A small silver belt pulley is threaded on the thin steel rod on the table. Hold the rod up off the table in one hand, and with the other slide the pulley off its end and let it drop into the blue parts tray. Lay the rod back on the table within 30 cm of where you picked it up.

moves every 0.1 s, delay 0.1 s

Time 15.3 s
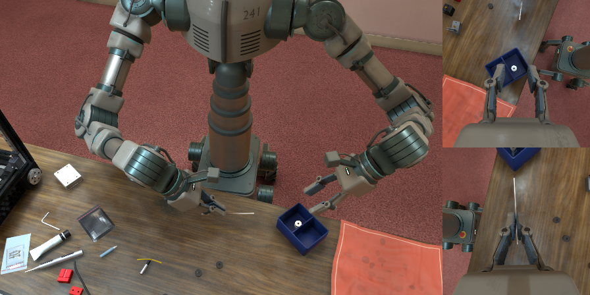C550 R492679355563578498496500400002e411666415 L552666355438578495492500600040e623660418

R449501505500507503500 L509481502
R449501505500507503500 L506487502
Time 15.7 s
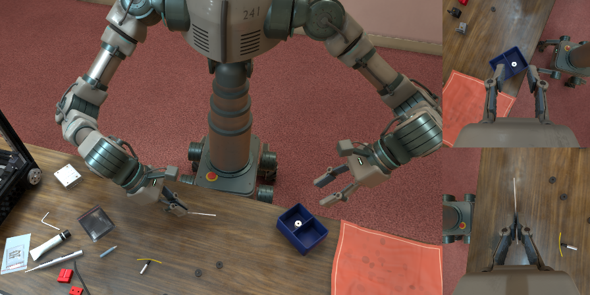C550 R470680356560580491485500401002e396664425 L555660356438578495492500600040e625657418

R451502505501506502500
R452503505501506503500
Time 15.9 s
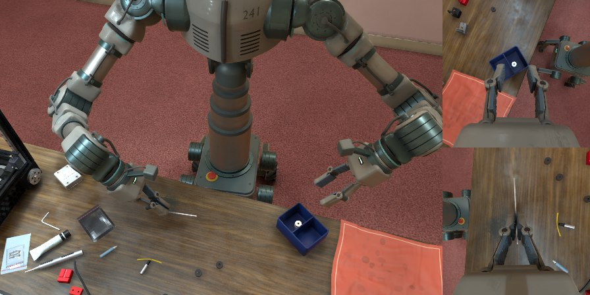C550 R459680357558581489480500402002e391664430 L555660356438578495492500600040e625657418

R457508504500505503500
R463514503500505502500
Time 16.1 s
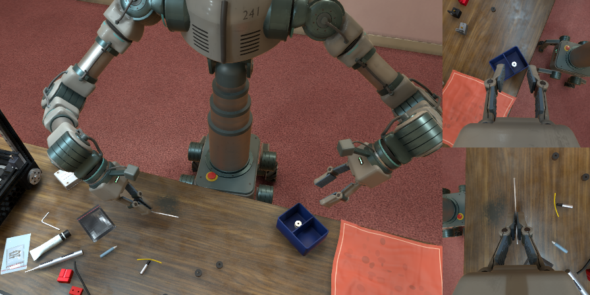C550 R449682358556582487477500403002e386662435 L555660356438578495492500600040e625657418

R474521502500504501500
R483524502
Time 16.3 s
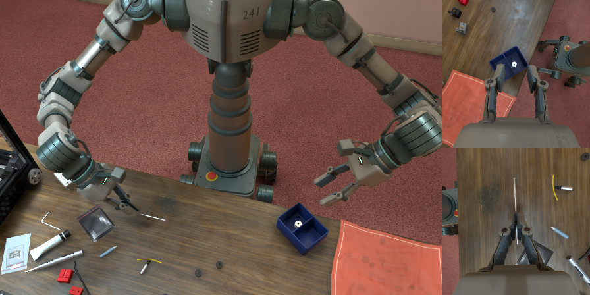C550 R443687358555582485473500404002e384662439 L555660356438578495492500600040e625657418

R492520502
R496512501
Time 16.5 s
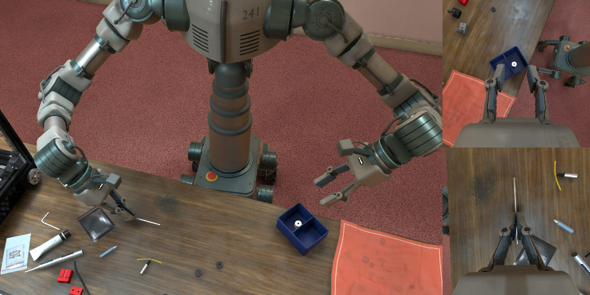C550 R441692358555582485473500404002e384663441 L555660356438578495492500600040e625657418

R499505501
hold
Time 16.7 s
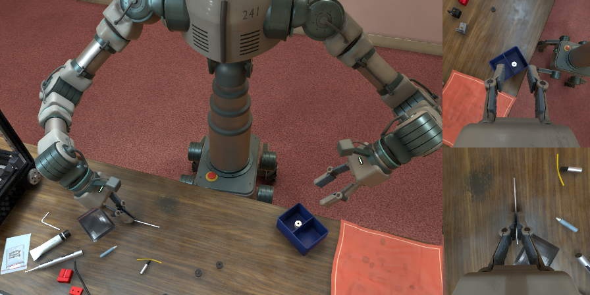C550 R441693358555582485473500404002e384664441 L555660356438578495492500600040e625657418

hold
R500499501500501500523
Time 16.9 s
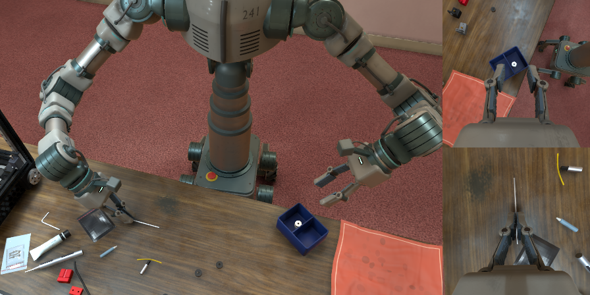C550 R441693358555582485473500404002e384664441 L555660356438578495492500600040e625657418

hold
hold
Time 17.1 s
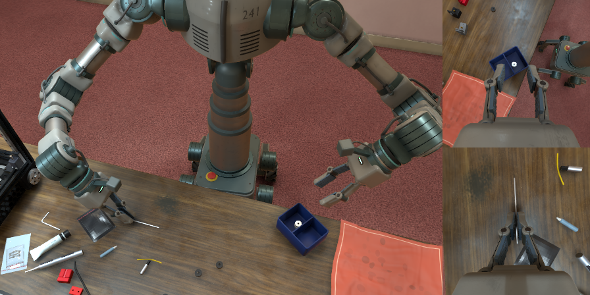C550 R441693358555582484472500404018e384664442 L555660356438578495492500600040e625657418

hold
hold
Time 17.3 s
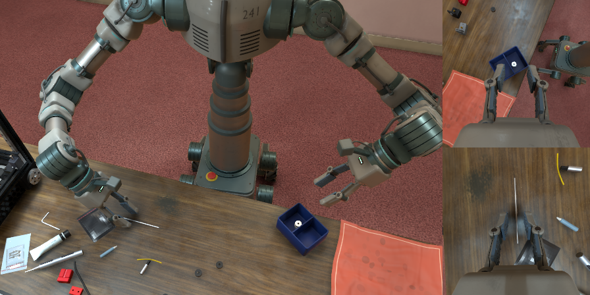C550 R441693358555582484472500404029e384664442 L555660356438578495492500600040e625657418

hold
R500496500
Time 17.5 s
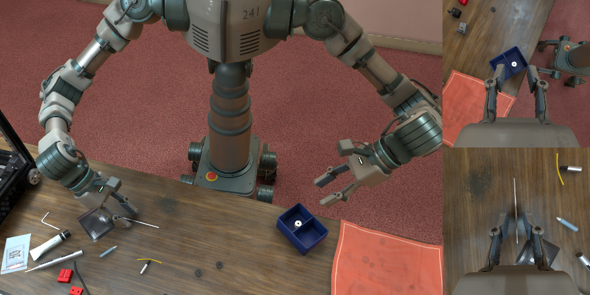C550 R441693358555582484472500404029e384664442 L555660356438578495492500600040e625657418

R500490500
R499478501
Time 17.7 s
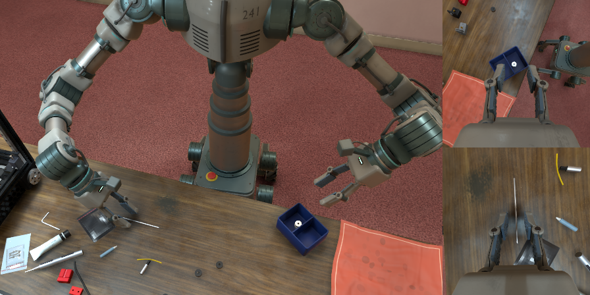C550 R441692358555582484472500404029e383663441 L555660356438578495492500600040e625657418

R497465502500500498500
R494458503499499497500
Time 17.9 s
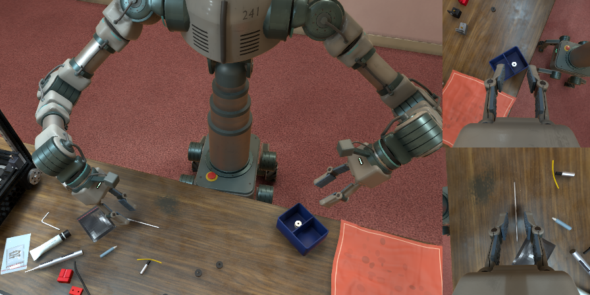C550 R440685358555582484472500404029e382661440 L555660356438578495492500600040e625657418

R492457504498499495500
R492463503498500495500e497492498
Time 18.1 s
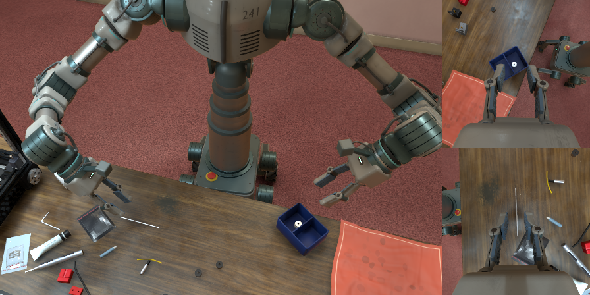C550 R438676359558580483473500404029e380658440 L555660356438578495492500600040e625657418

R495474502499500496500
R498485502
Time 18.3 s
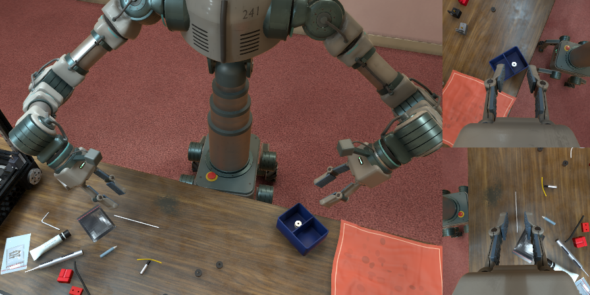C550 R437670359560578482473500404029e380657440 L555660356438578495492500600040e625657418

hold
R499497501 L500498501
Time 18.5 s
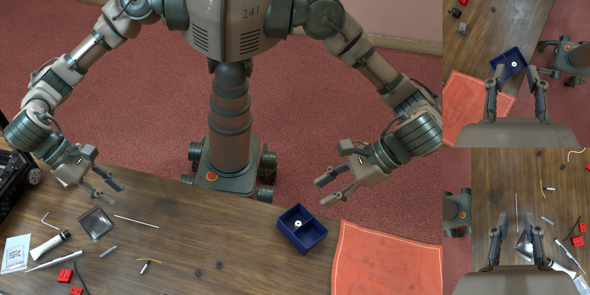C550 R437668359561577483473500404029e380656440 L555660356438578495492500600040e625657418

hold
hold
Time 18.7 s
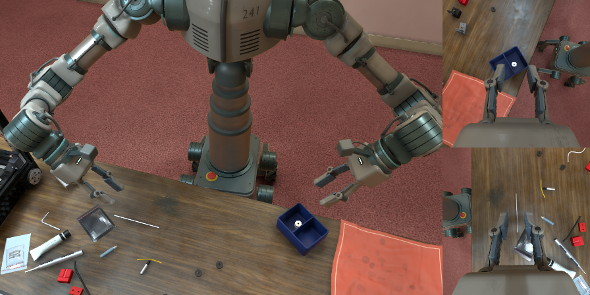C550 R437668359561577483473500404029e379656440 L555660356438578495492500600040e625657418

R500499501
hold
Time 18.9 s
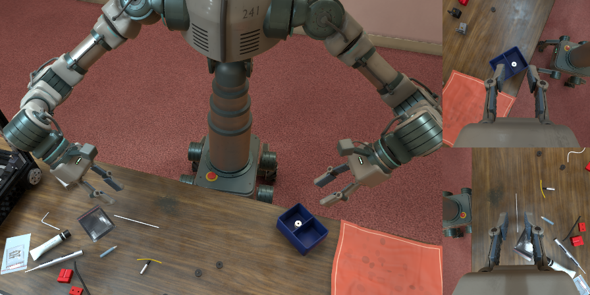C550 R437668359561577483473500404029e379656440 L555660356438578495492500600040e625657418

hold
hold
